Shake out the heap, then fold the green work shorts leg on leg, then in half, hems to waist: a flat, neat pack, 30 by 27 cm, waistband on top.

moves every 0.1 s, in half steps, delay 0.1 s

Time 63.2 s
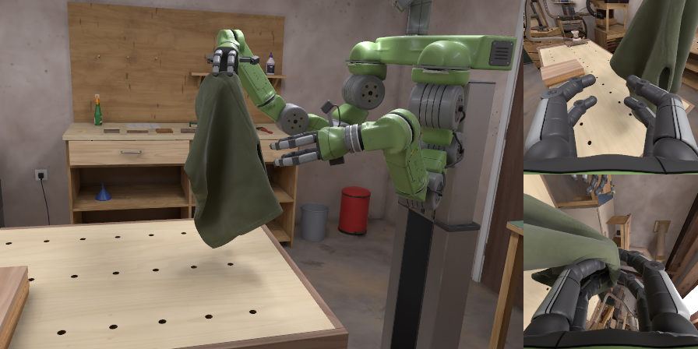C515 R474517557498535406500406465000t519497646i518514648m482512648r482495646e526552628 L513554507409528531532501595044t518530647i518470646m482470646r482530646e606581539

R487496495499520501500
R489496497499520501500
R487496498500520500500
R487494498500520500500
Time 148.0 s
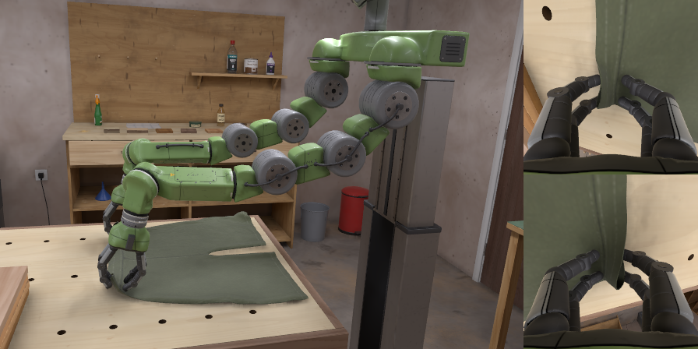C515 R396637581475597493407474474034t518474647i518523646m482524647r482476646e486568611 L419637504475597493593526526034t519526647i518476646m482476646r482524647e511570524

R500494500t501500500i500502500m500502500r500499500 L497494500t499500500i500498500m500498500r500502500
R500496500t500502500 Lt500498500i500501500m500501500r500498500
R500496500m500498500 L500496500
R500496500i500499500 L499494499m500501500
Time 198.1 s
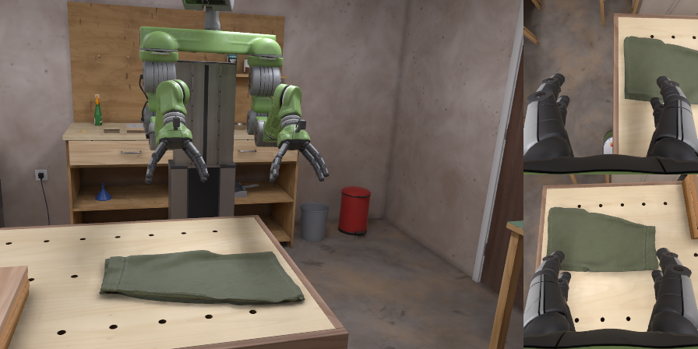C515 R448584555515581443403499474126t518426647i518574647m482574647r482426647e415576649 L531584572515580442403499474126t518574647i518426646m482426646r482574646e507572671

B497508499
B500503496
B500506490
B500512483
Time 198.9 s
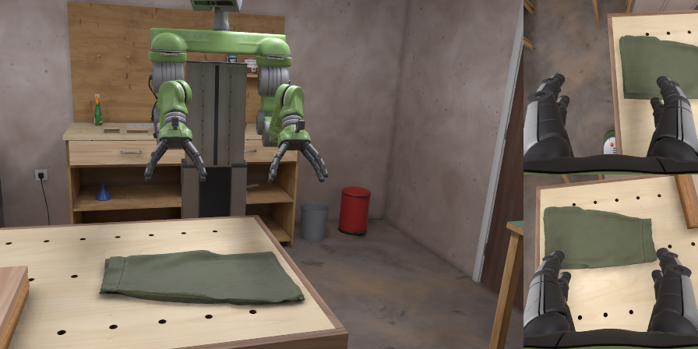C515 R444584559510581442402500483126t518426647i518574647m482574647r482426647e422576658 L529584569510581442401500483126t518574647i518426646m482426646r482574646e515572673

B502534452
B502539445
B503543440
B503546436
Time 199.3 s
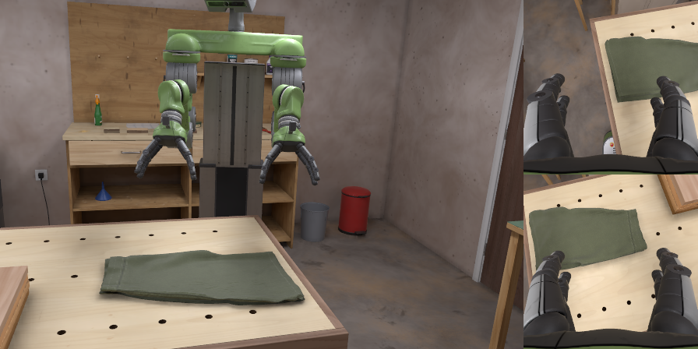C515 R435584565501581441400500498126t518426647i518574647m482574647r482426647e429576665 L520584562501581441400500498126t518574647i518426646m482426646r482574646e523572667

B503549433
B503552429
B504554425
B505556421
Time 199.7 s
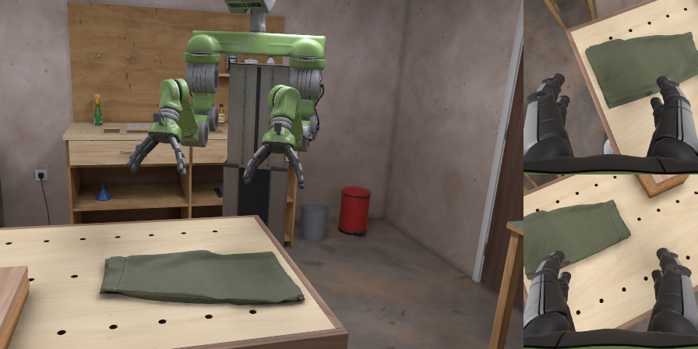C515 R427584576489581442402500518126t518426647i518574647m482574647r482426647e440576675 L510584555489581442402500519126t518574647i518426646m482426646r482574646e533572657

B505558419
B505559417
B505560416
B505561416
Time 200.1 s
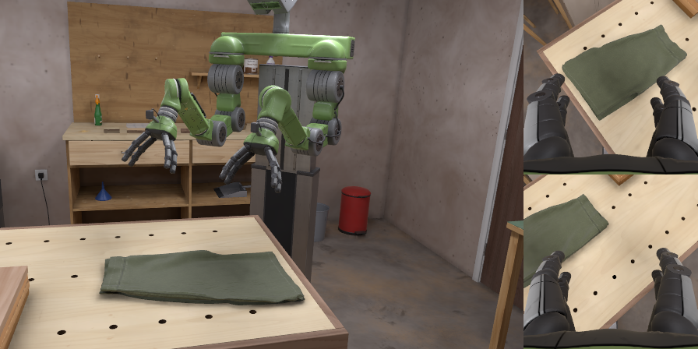C515 R418584590475581447409500542126t518426647i518574647m482574647r482426647e456576682 L493584550475581446409500542126t518574647i518426646m482426646r482574646e542572643

B505562415
B505562414
B505560416
B505560417
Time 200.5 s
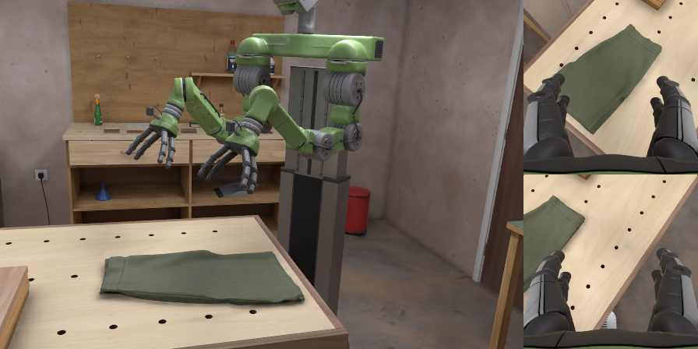C515 R415584606462581455423500564126t518426647i518574647m482574647r482426647e474576686 L477584548462581454423500564126t518574647i518426646m482426646r482574646e547572627

B505558419
B505557421
B504554424
B504552427
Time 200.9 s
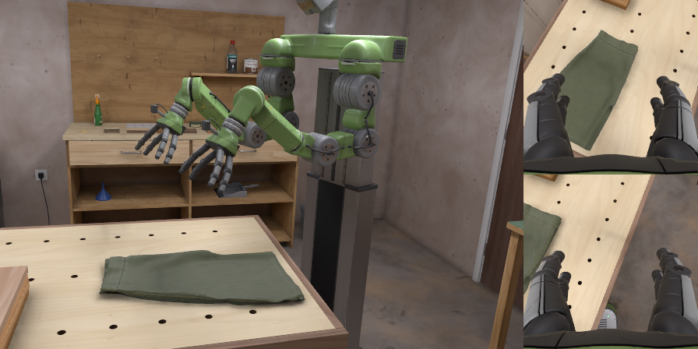C515 R414584622453581465440500580126t518426647i518574647m482574647r482426647e491576686 L461584551452581465441500580126t518574647i518426646m482426646r482574646e548572610

B503549432
B503547436
B503543440
B503539446
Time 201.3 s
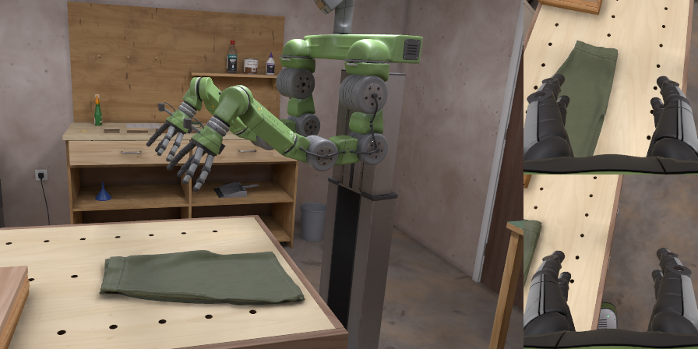C515 R417584635446581475458500591126t518426647i518574647m482574647r482426647e506576682 L449584556446581475458500591126t518574647i518426646m482426646r482574646e545572596

B502535452
B501531457
B501526462
B501522469
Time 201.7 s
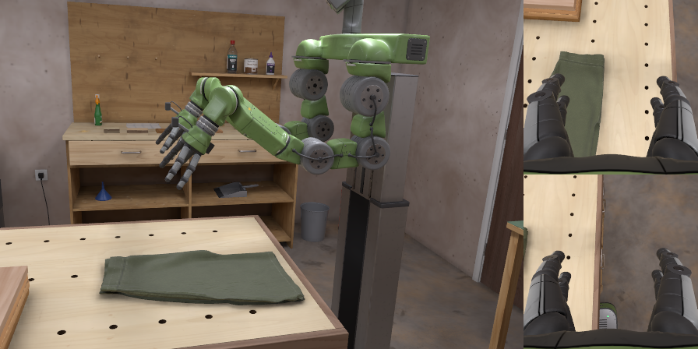C515 R421584644444581483471500596126t518426647i518574647m482574647r482426647e516576677 L440584561443581483472500596126t518574647i518426646m482426646r482574646e542572586

B500518476
B500513483
B500508489
hold
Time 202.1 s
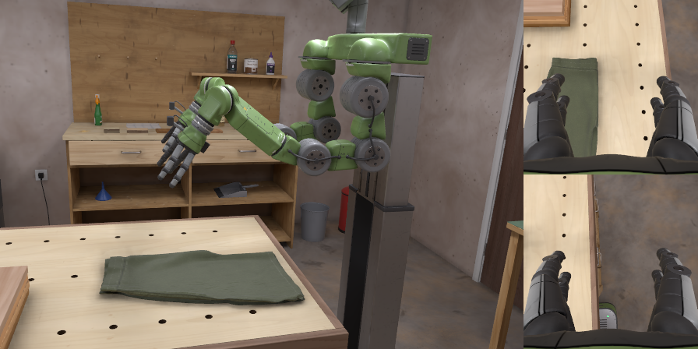C515 R423584648442581487478500597126t518426647i518574647m482574647r482426647e521576674 L437584564442581487478500598126t518574647i518426646m482426646r482574646e539572582

B500506499
B501515501
B502526500
B503536501
